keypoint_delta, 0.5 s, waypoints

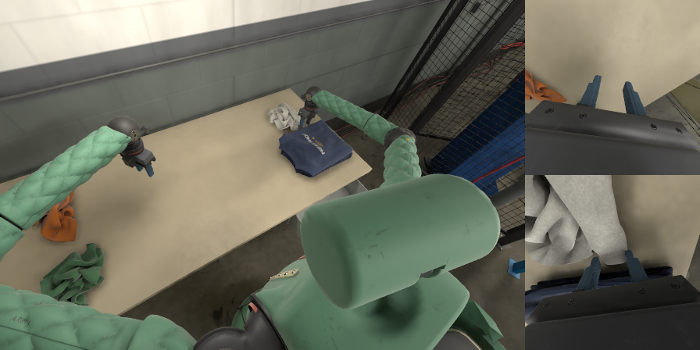R 344 992 1075, 0 100 0, 83 0 56, 45. L -371 766 521, 0 100 0, 90 0 -43, 40. Base. Camera 1828, 7 82 57, 100 -9 0

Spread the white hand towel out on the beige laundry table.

R500517500504500504496500499 L500500500
